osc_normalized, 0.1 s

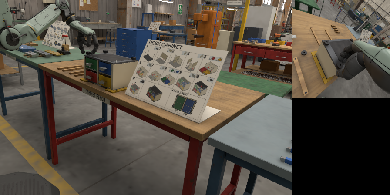R 506 145 1030, 4 -3 -100, 82 -58 5, 37, tips 16 27 149, 30 84 150, 7 84 150, -13 49 73. Base. Camera 241 -1134 1233, 43 84 -34, 90 -43 6

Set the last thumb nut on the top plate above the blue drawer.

[0.000, 0.000, 0.011, 0.000, 0.000, 0.000, 0.22, 0.007, 0.000, -0.002, 0.000, 0.000, 0.000, 0.000, 0.000, 0.000, 0.000, 0.004, 0.009, 0.000, 0.000, 0.000]
